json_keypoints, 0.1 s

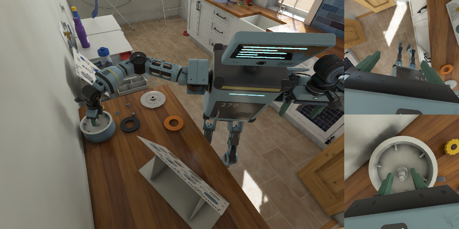R 222 -809 95, 3 -21 -98, -99 -11 -1, 48. L 320 147 345, 0 0 -100, 0 -100 0, 110. Base. Camera 845 -301 868, -67 -7 -73, -9 100 -1
{"right": {"points": [218.5, -783.7, 212.0, 256.2, -805.1, 95.0, 188.4, -812.5, 94.4]}, "left": {"points": [319.6, 147.1, 465.4, 319.7, 81.9, 345.5, 319.5, 211.9, 345.3]}, "base": [0.0, 0.0, 0.000]}

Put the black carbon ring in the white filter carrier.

{"right": {"points": [217.4, -782.7, 253.0, 255.2, -803.7, 136.0, 187.5, -811.8, 135.4]}, "left": {"points": [319.6, 147.3, 465.3, 319.8, 82.0, 345.5, 319.6, 212.0, 345.2]}, "base": [-0.2, -0.1, 0.000]}
